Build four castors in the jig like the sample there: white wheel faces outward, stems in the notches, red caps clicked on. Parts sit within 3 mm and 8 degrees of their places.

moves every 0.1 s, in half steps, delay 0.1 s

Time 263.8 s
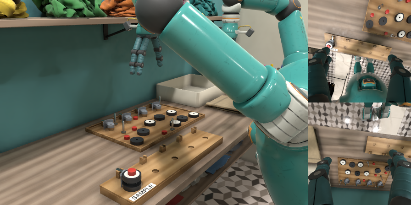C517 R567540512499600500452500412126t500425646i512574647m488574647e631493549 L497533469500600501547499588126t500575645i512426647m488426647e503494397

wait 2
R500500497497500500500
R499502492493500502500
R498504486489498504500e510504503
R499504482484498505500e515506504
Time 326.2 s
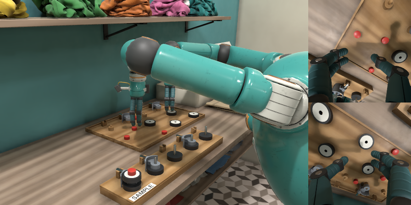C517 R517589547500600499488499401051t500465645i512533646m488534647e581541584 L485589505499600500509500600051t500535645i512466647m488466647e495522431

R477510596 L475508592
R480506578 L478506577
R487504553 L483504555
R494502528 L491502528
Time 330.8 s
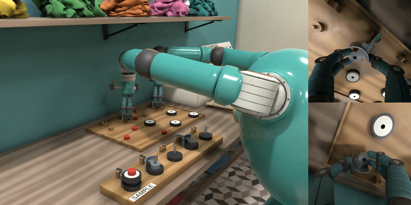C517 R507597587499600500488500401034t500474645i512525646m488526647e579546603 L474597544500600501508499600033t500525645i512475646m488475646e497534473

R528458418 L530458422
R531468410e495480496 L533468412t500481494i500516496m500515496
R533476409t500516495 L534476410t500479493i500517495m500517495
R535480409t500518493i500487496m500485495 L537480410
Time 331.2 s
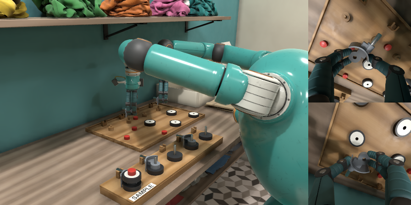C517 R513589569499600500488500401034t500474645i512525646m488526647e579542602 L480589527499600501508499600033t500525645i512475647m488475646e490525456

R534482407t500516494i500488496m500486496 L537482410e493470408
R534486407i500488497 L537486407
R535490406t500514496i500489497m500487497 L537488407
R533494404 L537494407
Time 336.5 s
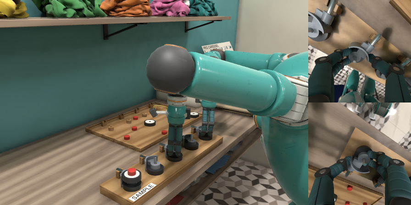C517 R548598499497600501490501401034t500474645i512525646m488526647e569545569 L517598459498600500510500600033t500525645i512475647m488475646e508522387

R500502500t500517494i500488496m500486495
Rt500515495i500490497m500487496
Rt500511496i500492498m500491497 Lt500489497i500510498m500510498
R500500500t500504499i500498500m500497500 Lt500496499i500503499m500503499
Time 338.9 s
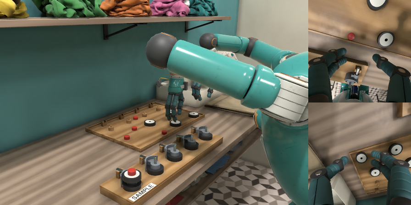C517 R556582559498600500418498443051t500465645i512534646m488534647e617535600 L522590519499600499543501590059t500538645i512462647m488463646e507521447

R510500586500536500500e549490505 L506514583500514500500
R508500575500530500500e539488502 L505520562502510501500
R506500558500524500500 L503522535502506501500
R504500531 L500514513
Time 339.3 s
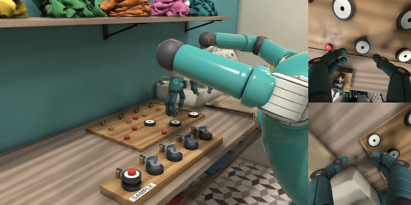C517 R558582577498600500406498467051t500465645i512534646m488534647e629533601 L524593536499600499552502585059t500538645i512462647m488463646e514526463

R500500510500504500500
hold
L500500500
R501500498 L500502500
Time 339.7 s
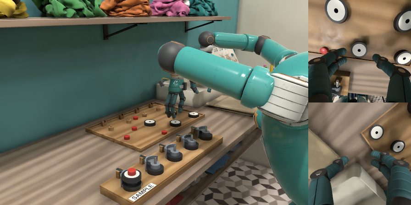C517 R558582581498600499404498472051t500465645i512534646m488534647e630533601 L524595538499600499553501585059t500538645i512462647m488463646e515527465

L500510500
L500520500
L500532500
L501542498
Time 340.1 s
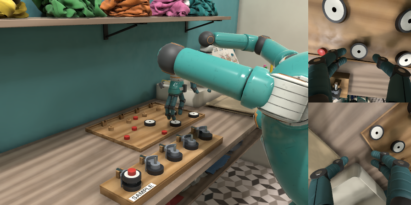C517 R558582581498600499404498472051t500465645i512534646m488534647e630533601 L524598538499600499553501585059t500538645i512462647m488463646e514528465

L501538498
L500524500
L500512500
hold
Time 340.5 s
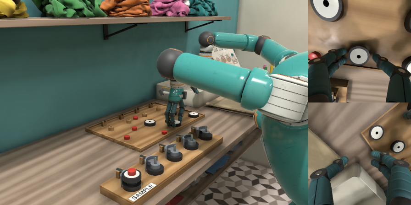C517 R558582581498600499404498472051t500465645i512534646m488534647e630533601 L524605538499600499553501585059t500538645i512462647m488463646e514532466

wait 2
Rt500496500i500504500m500504500 Lt500492500i500509500m500508500
Lt500488500i500512500m500512500
Lt500488500i500512500m500512500
Lt500497499i500503499m500502499
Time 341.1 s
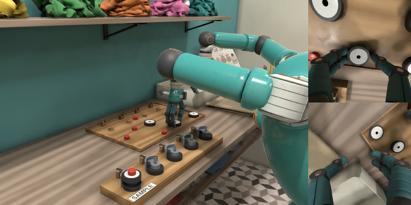C517 R558582581498600499404498472056t500463645i512536646m488536647e630533601 L524605538499600499553501585047t500532646i512469647m488468647e514533466

Lt500493498i500504498m500504499
Lt500488496i500508497m500508498
R500498500 L500488500t500487497i500509498m500509498
R500494500 L500466500t500487497i500510498m500510498
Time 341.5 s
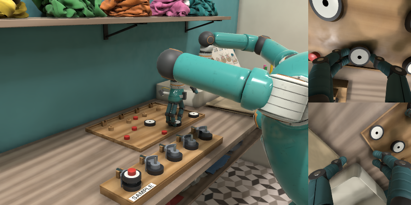C517 R558582581498600499404498472058t500462645i512537646m488537647e630533601 L524605538499600499553501585042t500530645i512471646m488471646e514533466

R498486499 L498446486
R496480495 L497434462i500511498
R490482487 L492438435e476448436
R483488477 L490460414
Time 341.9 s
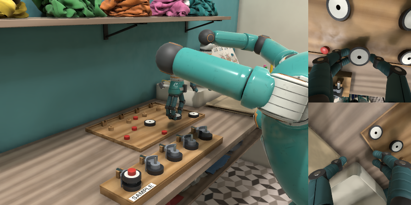C517 R558579581498600499404498472058t500462645i512537646m488537647e630532601 L523594534499600499553501585041t500529645i512471646m488471646e512526461

R478498470 L490476401
R476508469 L490484396
R478518470 L490488396
R481528473 L491492397
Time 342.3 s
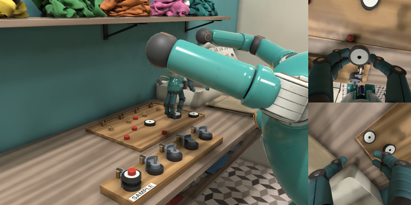C517 R553578575498600499404498472058t500462645i512537646m488537647e623533601 L521587513499600500553501585041t500529645i512471646m488471646e505519441

R481534475 L491494397
R484534478 L490496399e497490399
R486534479 L491496397
R486536482 L491496397
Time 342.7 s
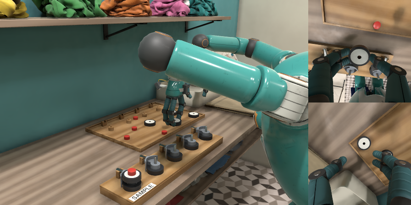C517 R550584570498600499404498472058t500462645i512537646m488537647e618536600 L519586494498600500553501585041t500529645i512471646m488471646e503517419

R489534484 L490500396
R490526487 L490500399
R493520489 L493500408
R495512494 L494500429
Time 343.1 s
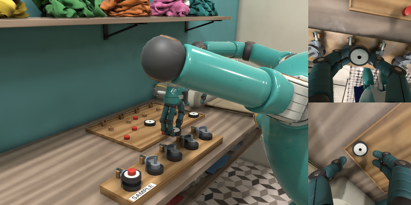C517 R547592566498600499404498472058t500462645i512537646m488537647e614540600 L516586468498600500553501585041t500529645i512471646m488471646e506518395

R498508496 L496500456
L498500483
hold
hold
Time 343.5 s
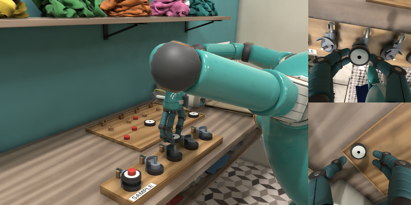C517 R546594565498600500404498472058t500462645i512537646m488537647e613541599 L515586458498600500553501585041t500529645i512471646m488471646e511520384

hold
R500508500
R500518500
R500532500e502506501
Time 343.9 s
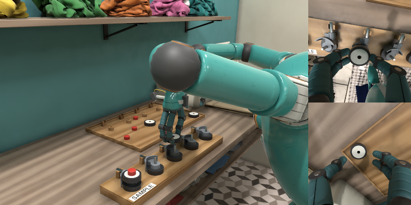C517 R546594565498600500404498472058t500462645i512537646m488537647e613541599 L515586458499600499553501585041t500529645i512471646m488471646e510520384

R500542500 Le503492500
R500536500
R501526498
hold
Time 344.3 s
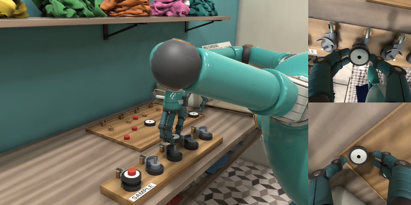C517 R546602565498600500404498472058t500462645i512537646m488537647e613543600 L515586458498600499553502585041t500529645i512471646m488471646e511519384

hold
R496500499
R494500498
R494502498
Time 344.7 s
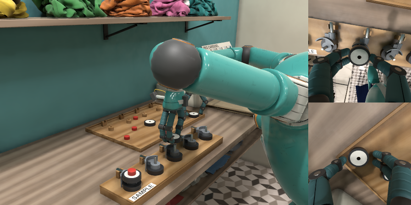C517 R546604565498600500404498472058t500462645i512537646m488537647e613544600 L515586458499600499553502585041t500529645i512471646m488471646e511519384

R493504499
R494506498
R498506499
R500504500
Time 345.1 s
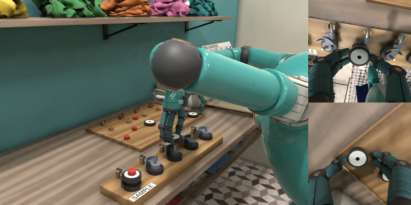C517 R544604564498600500404498472058t500462645i512537646m488537647e611545599 L515586458499600499553502585041t500529645i512471646m488471646e511519384

hold
hold
Rt500508500i500492500m500492500
Rt500512500i500488500m500488500
Rt500512500i500488500m500488500
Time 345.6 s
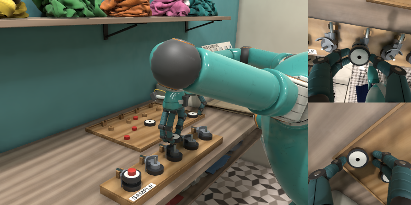C517 R544605564498600500404498472056t500463645i512536646m488536647e611545599 L515586458499600499553502585041t500529645i512471646m488471646e511519384

Rt500503500i500498500m500497500
Rt500507498i500496499m500496499
Rt500512496i500492498m500492497
R500492497t500513496i500491498m500491497
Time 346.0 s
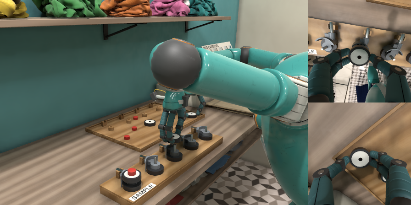C517 R544605564498600500404498472043t500470646i512530647m488529647e611545599 L515586458499600499553502585041t500529645i512471646m488471646e511519384

R499474492t500514496i500489497m500489497
R502460471500492500500t500513497
R504454440500480500500 L501500498
R504458420500474500500i500489498
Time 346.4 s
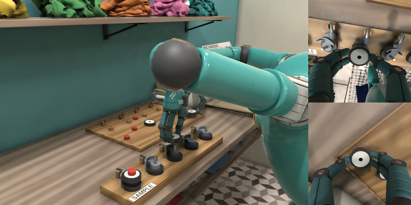C517 R544601563498600500404498471041t500471645i512529646m488529646e610543599 L515586458499600499553502585041t500529645i512471646m488471646e511519384

R506462411500472500500 L501502498
R507466409500472500500 L503502500
R507470406500472500500e442486470 L504502498
R505476408498474499500e437486461 L504502498
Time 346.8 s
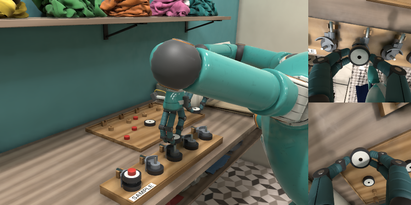C517 R545591543498600499413498451041t500471645i512529646m488529646e600541594 L516586457499600499553502585041t500529645i512471646m488471646e511519384

R505482405498472499500e435490457
R506488404500472500500 L501502498
R506492404500472500500 L502502497
R506494404500472500500
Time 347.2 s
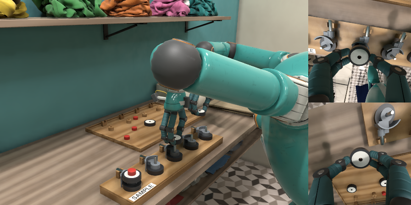C517 R546587522498600499425498434041t500471645i512529646m488529646e585539585 L516587457499600499553502585041t500529645i512471646m488471646e511519384

R506500404498472499500 L503502500
R506500416498476499500
R503500437500482500500
R502500461499490502500
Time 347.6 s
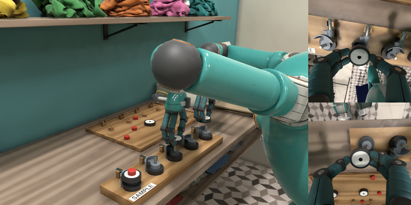C517 R548587501499600499440499420041t500471645i512529646m488529646e572539572 L517587457499600499553502585041t500529645i512471646m488471646e511519384

R502500484
hold
hold
hold
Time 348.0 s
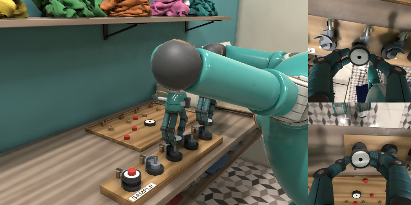C517 R548587496499600499444498417041t500471645i512529646m488529646e569538568 L517587457499600499553502585041t500529645i512471646m488471646e511519384

R499508502498498499500 L498508499
R500516503495498496500 L500514497500500497500
R500516503 L500514497
R499512502 L500510500
